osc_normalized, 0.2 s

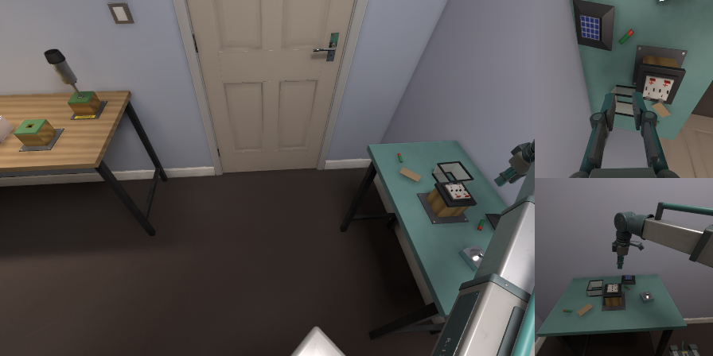R 864 65 227, 26 -1 -97, -80 55 -22, 23. Base. Camera 7 225 834, 43 45 -78, 72 -69 0

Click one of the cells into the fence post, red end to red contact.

[-0.015, -0.074, -0.155, 0.066, -0.043, -0.210, 0.51, 0.000, 0.000, 0.000]
